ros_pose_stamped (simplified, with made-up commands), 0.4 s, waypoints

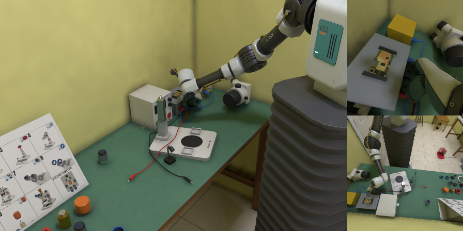R 206 -690 742, 28 -16 -95, -90 -38 -21, 0, tips 12 38 105, 18 57 108, 6 45 63, -10 43 56, -22 42 51. Base. Camera 757 680 1570, -28 -81 -51, -94 35 -4
pose: {position: {x: 0.2059, y: -0.6904, z: 0.7424}, orientation: {x: -0.815, y: 0.555, z: -0.165, w: 0.014}}
gripper: {position: 0.0000}
thumb: {thumb_x: 0.0123, thumb_y: 0.0380, thumb_z: 0.1049}
index: {index_x: 0.0184, index_y: 0.0569, index_z: 0.1080}
middle: {middle_x: 0.0065, middle_y: 0.0446, middle_z: 0.0626}
ring: {ring_x: -0.0102, ring_y: 0.0430, ring_z: 0.0556}
little: {little_x: -0.0217, little_y: 0.0419, little_z: 0.0506}
base: {forward: 0.0000, left: 0.0000, turn_left: 0.000}

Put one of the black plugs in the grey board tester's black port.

pose: {position: {x: 0.2071, y: -0.6937, z: 0.7441}, orientation: {x: -0.827, y: 0.536, z: -0.171, w: 0.015}}
thumb: {thumb_x: 0.0217, thumb_y: 0.0632, thumb_z: 0.0858}
index: {index_x: 0.0255, index_y: 0.0314, index_z: 0.0859}
middle: {middle_x: 0.0064, middle_y: 0.0446, middle_z: 0.0625}
ring: {ring_x: -0.0105, ring_y: 0.0434, ring_z: 0.0561}
little: {little_x: -0.0212, little_y: 0.0420, little_z: 0.0506}
